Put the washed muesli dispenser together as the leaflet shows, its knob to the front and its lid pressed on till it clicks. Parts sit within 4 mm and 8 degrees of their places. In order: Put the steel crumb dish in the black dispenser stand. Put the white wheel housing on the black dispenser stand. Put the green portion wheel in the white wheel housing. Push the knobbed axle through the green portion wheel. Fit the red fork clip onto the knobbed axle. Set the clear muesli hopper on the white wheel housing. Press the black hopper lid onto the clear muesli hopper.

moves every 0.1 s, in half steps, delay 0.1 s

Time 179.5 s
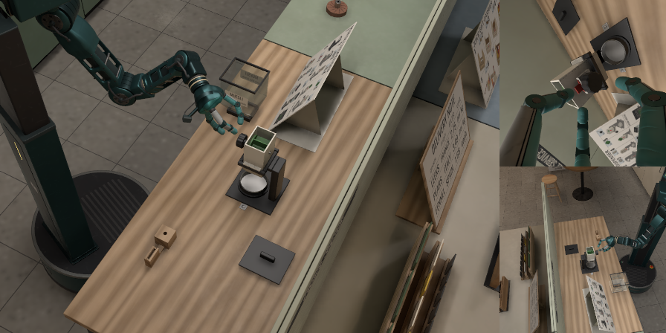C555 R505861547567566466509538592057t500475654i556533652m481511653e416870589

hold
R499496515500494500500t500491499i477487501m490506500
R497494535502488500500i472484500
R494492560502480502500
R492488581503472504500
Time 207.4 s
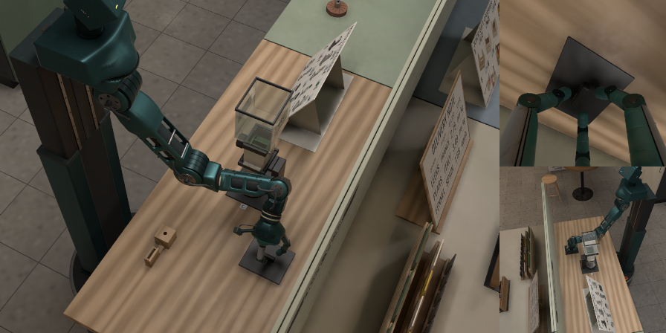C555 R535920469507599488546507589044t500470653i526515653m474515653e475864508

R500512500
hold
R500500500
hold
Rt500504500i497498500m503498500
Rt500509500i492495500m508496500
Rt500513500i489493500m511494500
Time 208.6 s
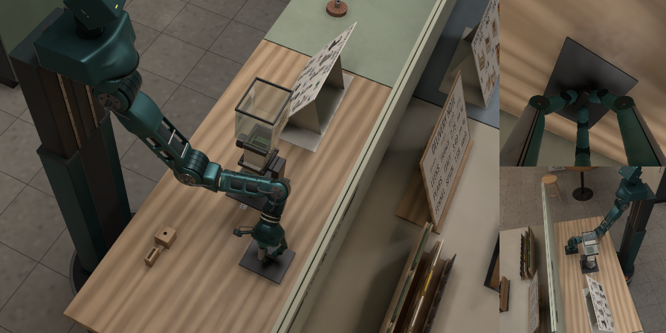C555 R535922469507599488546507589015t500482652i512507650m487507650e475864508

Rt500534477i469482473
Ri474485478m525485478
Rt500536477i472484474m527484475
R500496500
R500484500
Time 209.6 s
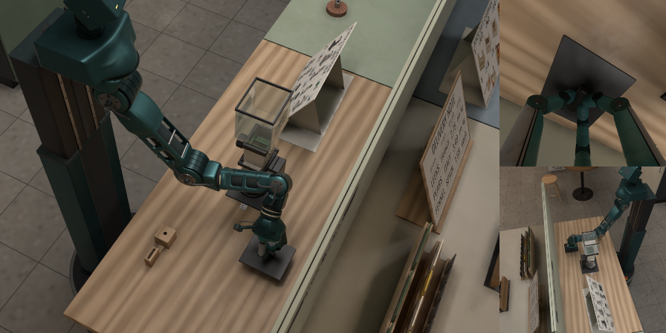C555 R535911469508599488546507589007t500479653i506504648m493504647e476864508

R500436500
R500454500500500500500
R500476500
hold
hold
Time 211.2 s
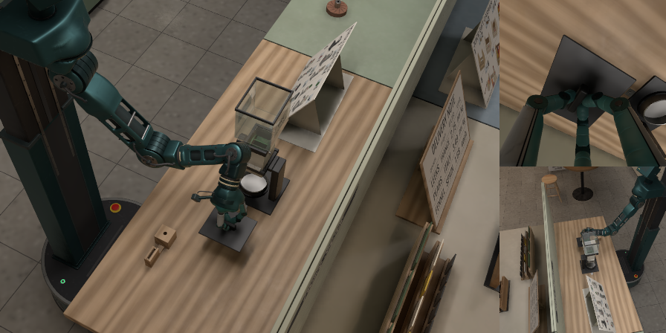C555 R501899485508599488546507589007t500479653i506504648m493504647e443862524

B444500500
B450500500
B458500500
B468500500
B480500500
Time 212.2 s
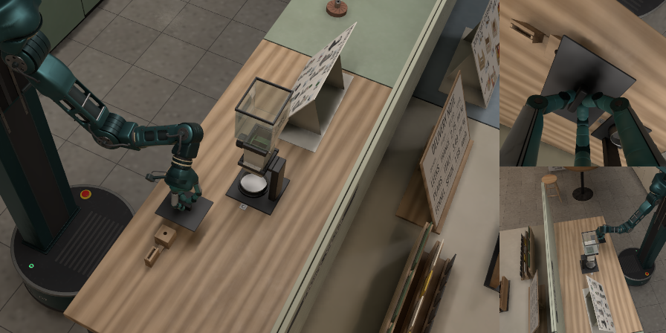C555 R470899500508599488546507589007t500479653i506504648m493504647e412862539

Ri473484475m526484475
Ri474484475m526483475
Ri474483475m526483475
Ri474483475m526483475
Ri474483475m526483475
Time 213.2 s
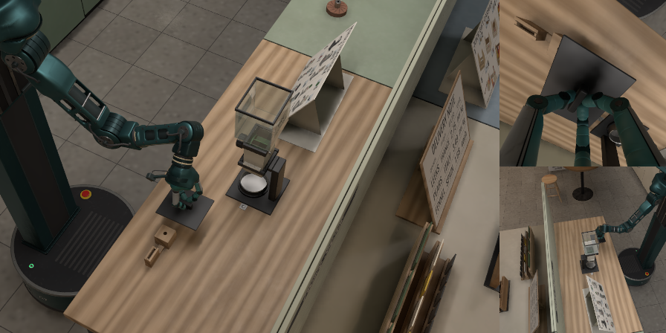C555 R471895500508599489543507590007t500479653i506504648m493504647e413861538

R537414492500474500500i474483475m526483475
R539408492498472498500
R541406489498472498500
R541406489500472498500
R541406489500472498500
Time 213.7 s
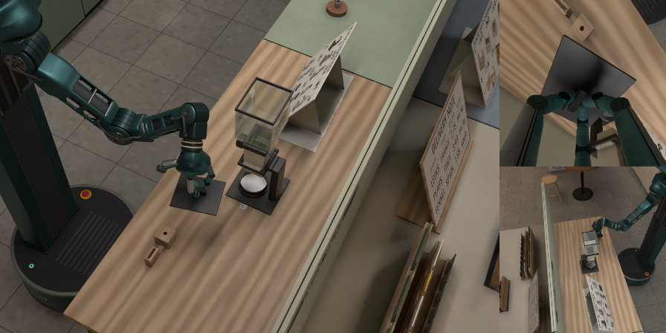C555 R481872498512599490520507598007t500479653i506504648m493504647e424851535

R541406489500472498500
R541406491500472498500
R539406492500472498500
R541406491498472498500
R541406489498472498500
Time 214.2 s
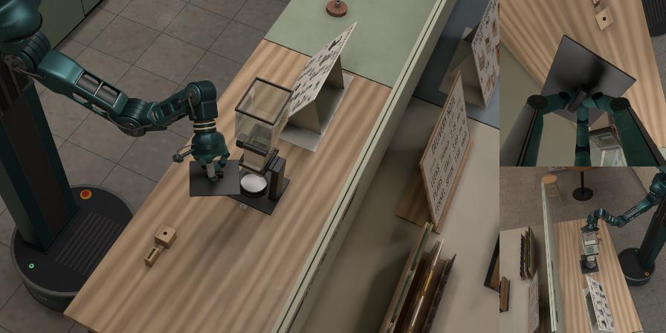C555 R493846495515599494493507599007t500479653i506504648m493504647e435834530

R541406489500472498500
R541404489499472496500
R539404492499472496500
R539406494499472496500
R543408503499468496500
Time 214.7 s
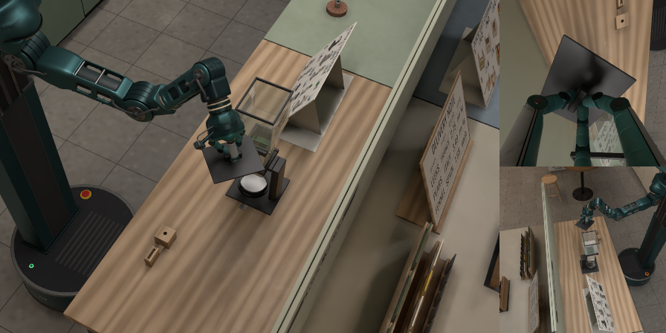C555 R505818492518598498464508593007t500479653i506504648m493504647e443804525

R545412517500464498500
R545428541499460496500
R543448568499458496500
R538476587497460496500
R530498596497464496500
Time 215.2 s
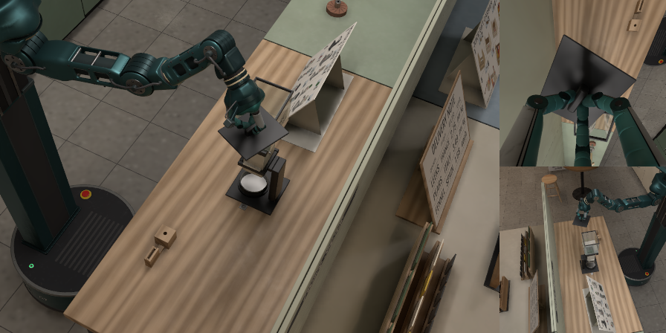C555 R517799503519598504433510574007t500479653i506504648m493504647e445785529

R522518600500468498500
R518524596502470498500
R517524590502472498500
R513522583500474498500
R508516563500482498500
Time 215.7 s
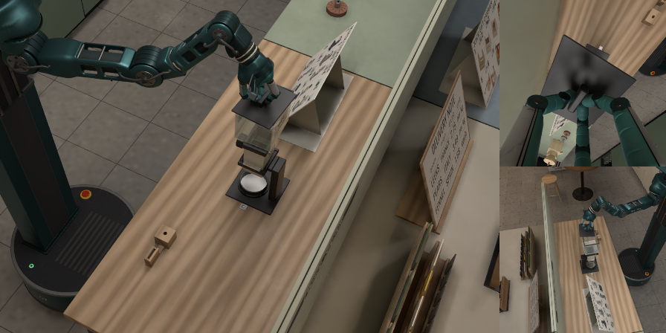C555 R523803527519598509416511553007t500479653i506504648m493504647e447792539

R505510544500488500500
R503504520
R501500504
R500498498502500500500
hold
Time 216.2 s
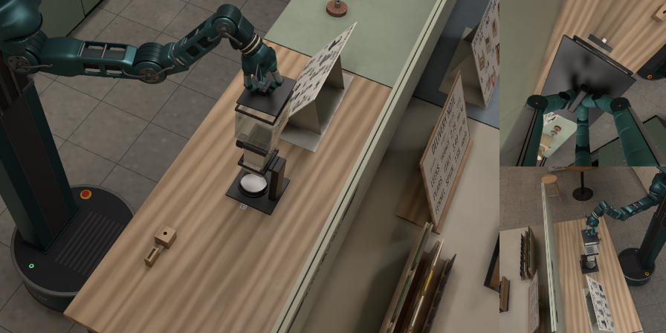C555 R524806538518598510411512544007t500479653i506504648m493504647e448794544

hold
hold
R498508498500500502500
R498516498501498504500
R500516498501498504500
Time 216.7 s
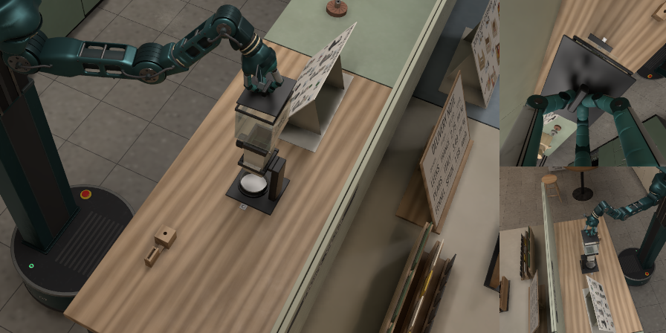C555 R524807537517598511411511544007t500479653i506504648m493504647e448795543

R500512498500500502500
R494508499
R491504497
R493502497
R496502499498500502500
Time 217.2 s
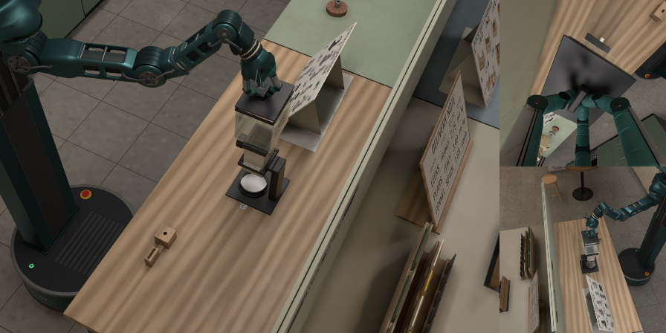C555 R523810537516598511411509544007t500479653i506504648m493504647e448797543

R500504500499500506500
R504506501497500509500
R504506501497500509500
R503506504497500507500
hold
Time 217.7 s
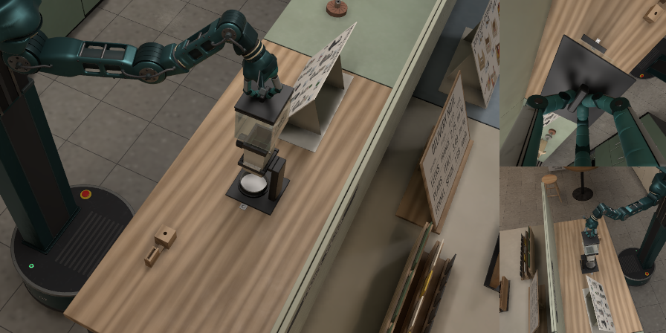C555 R523811537510599510410505544007t500479653i506504648m494504647e448793544

hold
hold
R500506500
R500512500
R500516500
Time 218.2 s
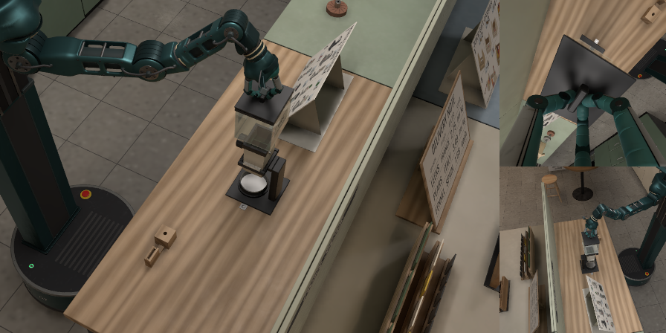C555 R524812537509599509410505544007t500479653i506504648m494504647e448793544

R500522500
R500528500
R502532500
R502532500
R502530500
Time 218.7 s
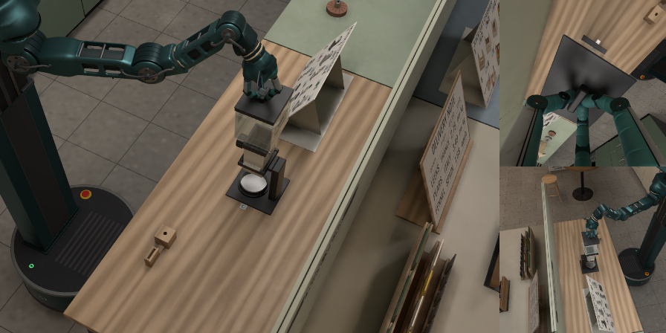C555 R523813537512599509410507544007t500479653i506503647m494503647e448795544

R502524500
R502516500
R502510500
R502502500i473484474
R502494500
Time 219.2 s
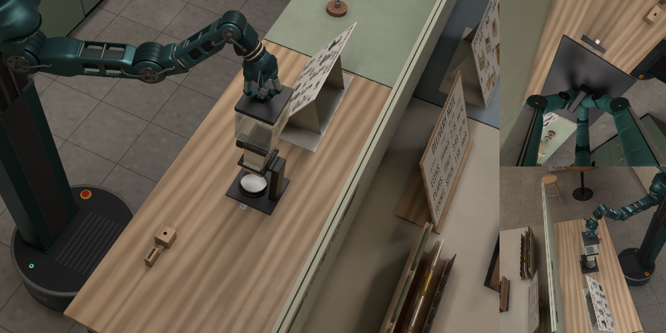C555 R523813537510599509410505544006t500479653i506503647m494503647e448794544

R502488500
R500488500
R496490501
hold
hold
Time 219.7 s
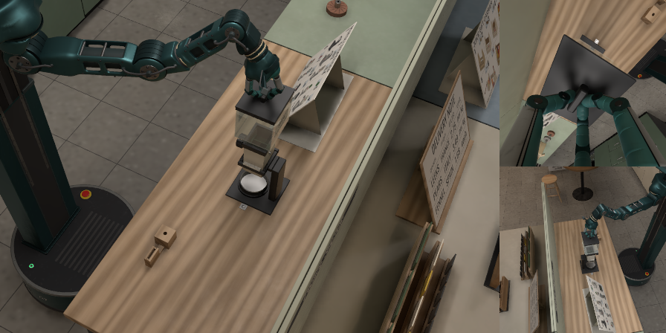C555 R524811537509599509410504544006t500479653i506503648m494503647e448792544

hold
R500504500t500528485i479488482m520488483
R498508500t500510496i492495495m508496495
Rt500499500i501500500m499500500
Rt500499500i501501500m499501500
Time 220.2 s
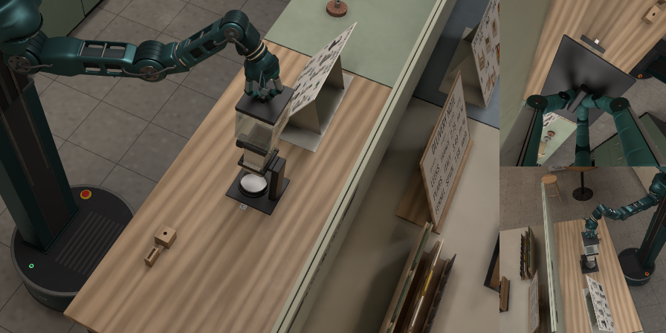C555 R524812537509599509410505544007t500478653i506504648m494504648e448793544

R500502500t500498500i502501500m498501500
Rt500499500i502501500m498501500
Rt500495499i508504501m492504501
Rt500489499i518510503m482510503
Rt500491499i522512503m478513504
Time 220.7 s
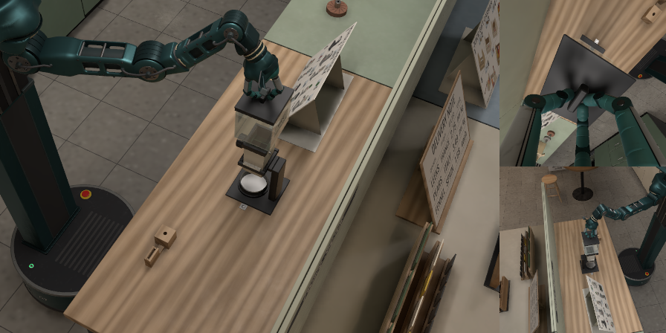C555 R524812537509599509410504544018t500474653i511507649m489506648e448793544

Rt500497500i515509503m485509503
R500496500t500501500i506504502m494504502
R500482500t500496500i505503501m495503501
R496464499t500489500i509505501m491505501
R484448488499500494500t500484500i513508500m487508500
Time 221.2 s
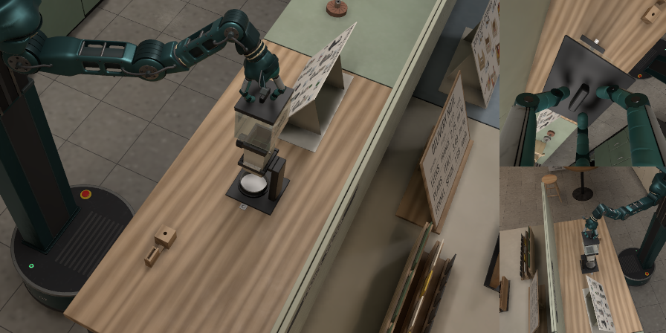C555 R524811537509599509410504544049t500467652i529517652m471517652e448791544

R470438477498500486500t500486500i512507500m488507500
R454440465498500478500
R444444454498500474500
R435446448497500472500i502501500m498501500
R431446446497500470500
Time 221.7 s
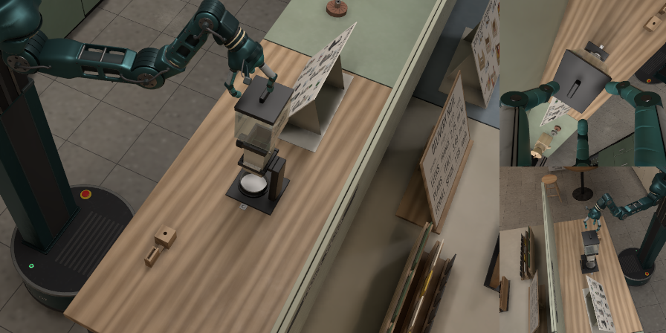C555 R513794528527596507413522544082t500450652i543525652m457525652e447799537

R435478448498500466500
R442522455498498464500
R458544468497498470500
R479544481499500482500
R493528493501500492500
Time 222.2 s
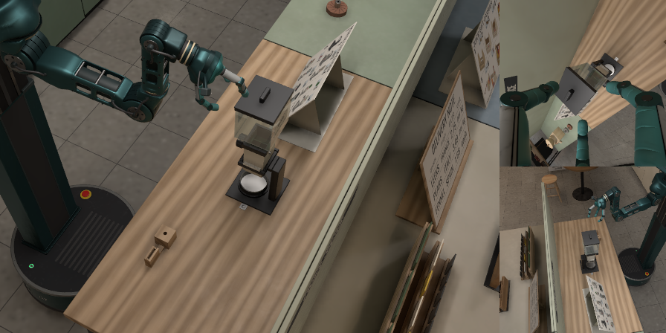C555 R499793517554584505423547542083t500450652i543525652m457525652e441817527

hold
hold
R498500500
hold
hold
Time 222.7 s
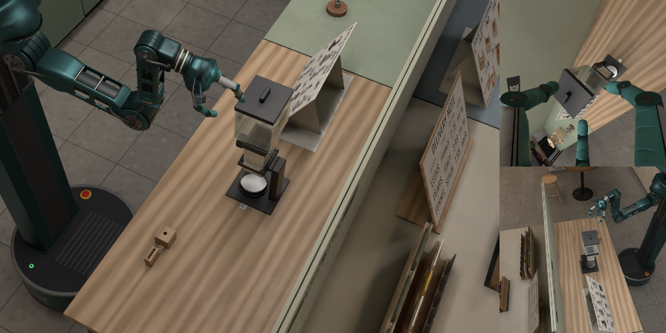C555 R499796517557582505425550542083t500450652i543525652m457525652e439822526

hold
hold
hold
hold
hold
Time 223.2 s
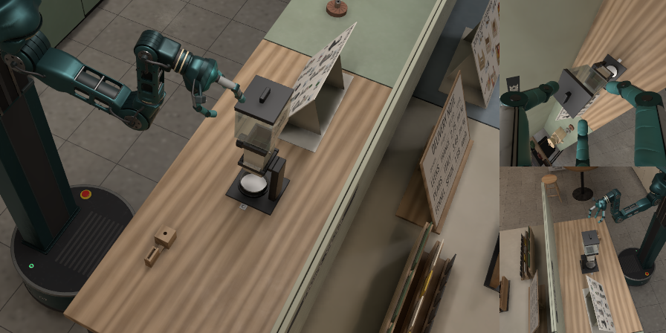C555 R498796517557582505424550542083t500450652i543525652m457525652e439822526

hold
hold
hold
hold
hold
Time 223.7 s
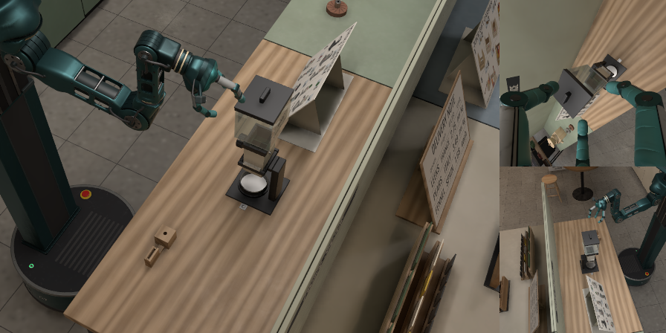C555 R498796516557582505424550542083t500450652i543525652m457525652e439822526

done
